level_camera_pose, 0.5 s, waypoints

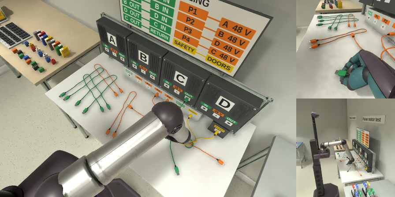R 23 943 378, -53 82 -22, -37 0 93, 4, tips 13 31 124, 17 58 125, 7 43 70, -10 40 62, -21 40 56. Base. Camera 1760, 2 83 56, 100 -3 0
R506736344447582478463500593004t500500500i500500500m500500500r500500500l500500500 B500500500

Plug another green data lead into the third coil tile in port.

R506736344447582478463500593000t503519493i502481492m500500495r500500495l500501496
